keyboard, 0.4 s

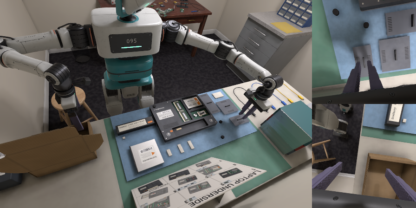R -309 654 430, 0 100 0, 37 0 -93, 128. L 575 703 528, 0 100 0, -36 0 93, 20. Base. Camera 1631, 7 77 63, 100 -9 0

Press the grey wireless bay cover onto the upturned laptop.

L> d3 f23 w1
